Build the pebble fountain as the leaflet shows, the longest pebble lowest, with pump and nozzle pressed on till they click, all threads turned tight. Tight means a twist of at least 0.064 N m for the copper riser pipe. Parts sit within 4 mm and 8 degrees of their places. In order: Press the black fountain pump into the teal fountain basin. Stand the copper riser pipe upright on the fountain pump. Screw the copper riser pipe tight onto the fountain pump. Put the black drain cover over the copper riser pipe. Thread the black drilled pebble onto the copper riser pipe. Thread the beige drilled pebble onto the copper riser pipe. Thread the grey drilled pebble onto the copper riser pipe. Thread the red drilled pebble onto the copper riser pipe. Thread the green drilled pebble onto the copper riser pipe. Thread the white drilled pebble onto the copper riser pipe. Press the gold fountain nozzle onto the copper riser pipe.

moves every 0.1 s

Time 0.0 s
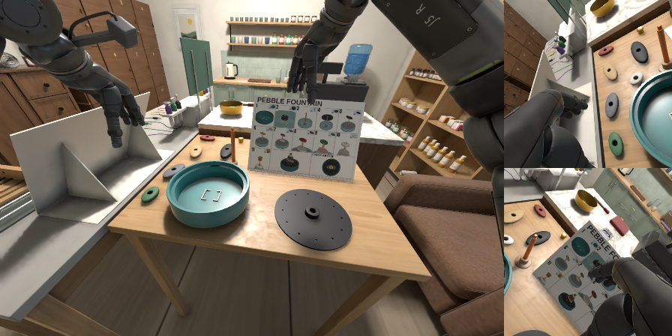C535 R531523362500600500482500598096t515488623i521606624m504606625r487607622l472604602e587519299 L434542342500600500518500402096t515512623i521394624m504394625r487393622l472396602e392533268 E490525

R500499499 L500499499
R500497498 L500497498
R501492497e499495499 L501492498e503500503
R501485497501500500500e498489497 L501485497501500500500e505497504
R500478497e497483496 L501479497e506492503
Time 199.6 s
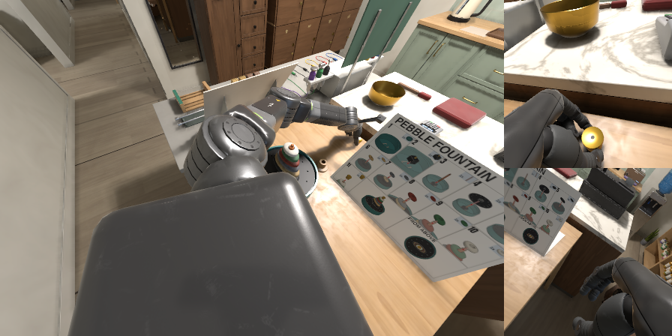C556 R609579186492599512582500557031t515524624i524569625m506570625r490540566l478540560e549552105 L626651391542588480456500410014t515476625i515437626m506456574r490460566l478461559e522584359 E575556

Lt500495500i501505500
Lt500496499i501506498
Lt500491497i501511496m500500498r500499498l501500498
Lt501485496i502516494m500500497r500500497
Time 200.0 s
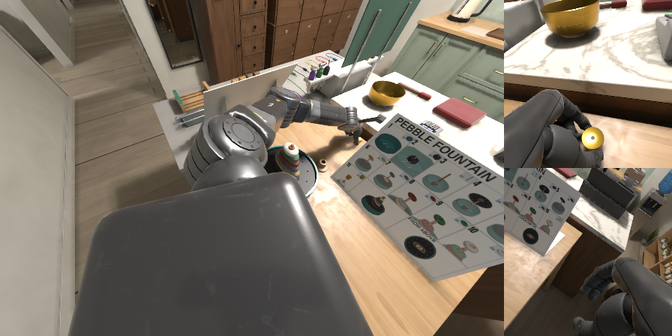C556 R609579186492599512582500557031t515524624i524569625m506570625r490540566l478540560e549552105 L626651391542588480456500410012t515475624i516440625m506456573r490460565l479461558e522584359 E575556

Lt501487497i502512496m500500497l501499497
Lt500491498i501507498m500500497r500500497
Lt500493499i501506499m500500497r500500497l501500498
L499493499i501506498m500500497l500500498
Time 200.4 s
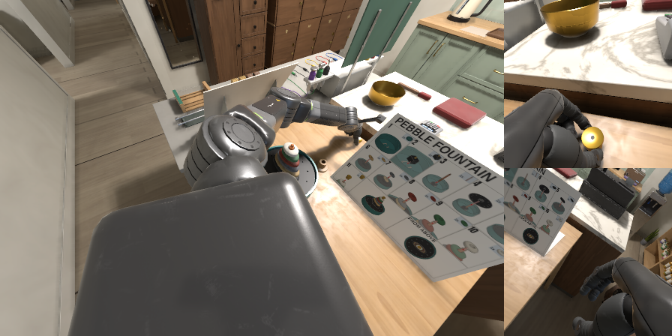C556 R609579186492599512582500557031t515524624i524569625m506570625r490540566l478540560e549552105 L626651391542588480456500410012t516474624i516439626m507456569r490460561l479460556e522584359 E575556

L498484499m500500497r500500497l500500498
L491473495500504500500m500500497r500499498l500499498e484483513
L480466489500511500500
L468463484500516500500t500492498i501508498m500500498r500499499l500499499
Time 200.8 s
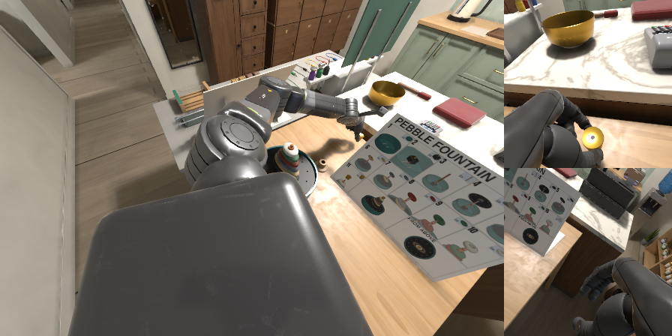C556 R609580186492599512582500557031t515524624i524569625m506570625r490540566l478540560e548552105 L620641388540588476448501414012t515474625i516439625m507456566r490459559l479459553e515578364 E575556

L461465480499520500500t500490497i501510497m500500498r500499498l500499498
L458466478499522500500t501489497i502511496m500500498
L457468477499523500500t501488497i502513496m500500498r500499498
L458471476500522500500t501487497i502514496
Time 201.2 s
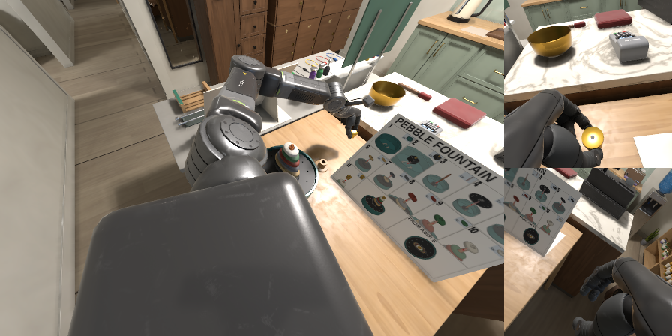C556 R609579186492599512582500557031t515524624i524569625m506570625r490540566l478540560e549552104 L606630380533588467428500430011t515474624i516440625m507455564r490458557l478458552e497568370 E575556

L458471476500522500500t501486496i502514495r499499499l500500499
L457473476499523501500
L457473476499523500500
L457473475499522500500
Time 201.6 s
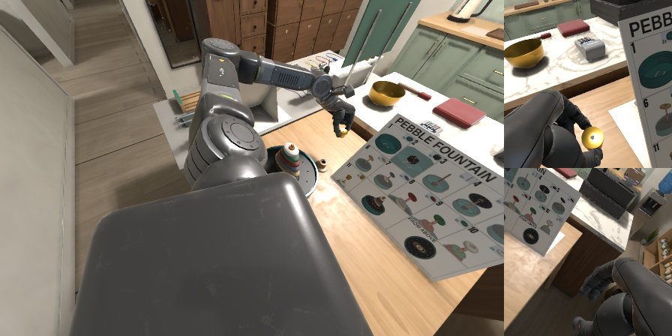C556 R609579186492599512582500557031t515524624i524569625m506570625r490540566l478540560e549552104 L586617369520589458409501459011t515474624i516440625m507456563r490458556l478458551e480558370 E575556

L457474475499522500500
L457474475499523500500
L457474475499523500500
L456474475499523500500e470485490
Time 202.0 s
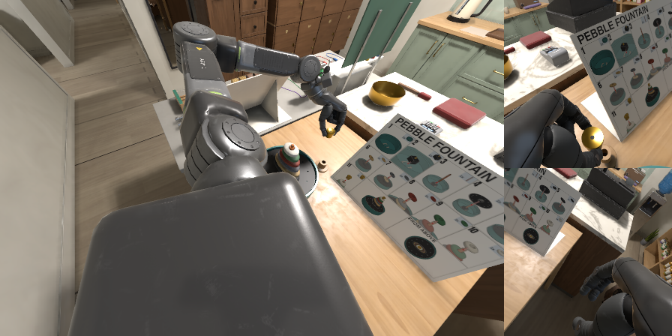C556 R609579186492599512582500557031t515524624i524569625m506570625r490540566l478540560e549552105 L568607359506589454401500488011t515474624i516440625m507456563r490458556l478458551e467550368 E575556

L457475475499522500500e474490490
L456476474500522501500
L456476474500523501500
L456479474499523501500
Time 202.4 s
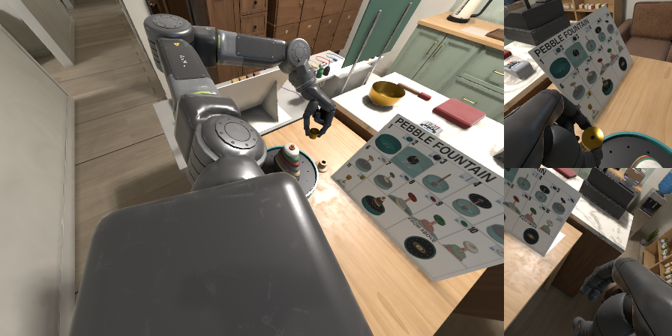C556 R609580186492599512582500557031t515524624i524569625m506570625r490540566l478540560e549552105 L549598348491589455402500519011t515474624i516440625m507456563r490458556l478458551e457545363 E575556

L456480474499522500500
L461485477499519500500
L470493482499516500500
L482500489499511501500t502486497m500499499
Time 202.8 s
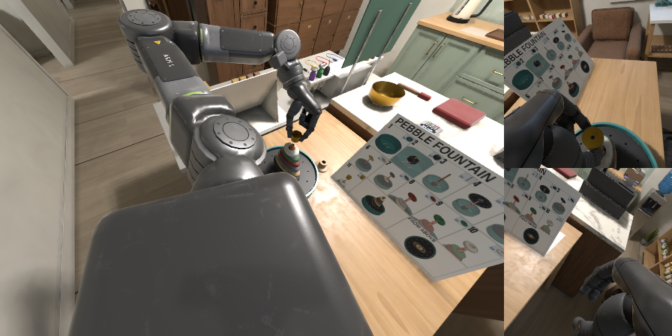C556 R609579186492599512582500557031t515524624i524569625m506570625r490540566l478540560e550552105 L534594340481589458409501542011t515474624i516440625m507455563r490458556l478458551e449542358 E575556

L493501495
hold
hold
hold
hold
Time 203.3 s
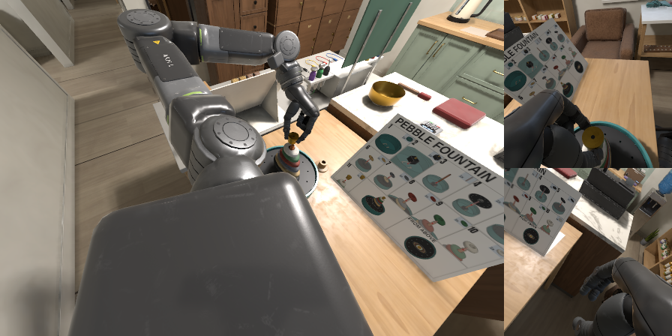C556 R609580186492599512582500557031t515524624i524569625m506570625r490540566l478540560e549552105 L533594339479588458410500544011t516474624i516441625m507455562r490458556l478458551e448542358 E575556

hold
L502500500
L503500501
hold
hold
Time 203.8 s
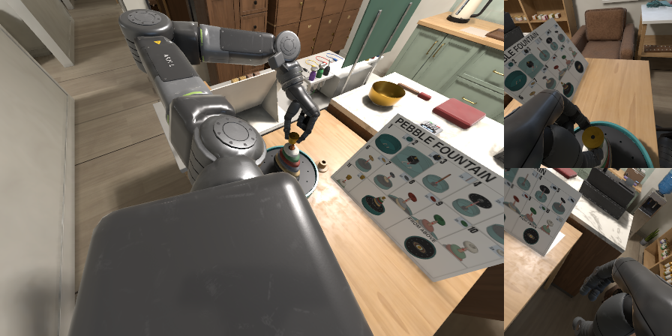C556 R609580186492599512582500557031t515524624i524569625m506570625r490540566l478540560e549552105 L533594339479588458410500544011t516474624i516441625m507455562r490458556l478458551e448542358 E575556

hold
L503502499500500499500
L505504499
L504505499
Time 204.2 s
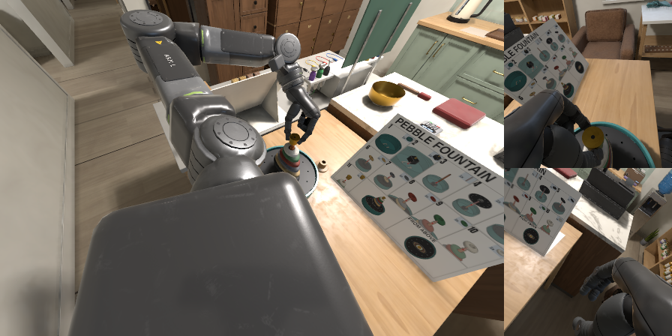C556 R609579186492599512582500557031t515524624i524569625m506570625r490540566l478540560e549552105 L534595339480589458410501544011t516474624i516441625m507455562r490458556l478458551e449543358 E575556

L503504500499500500500
L501504500
L501505500
L501505500
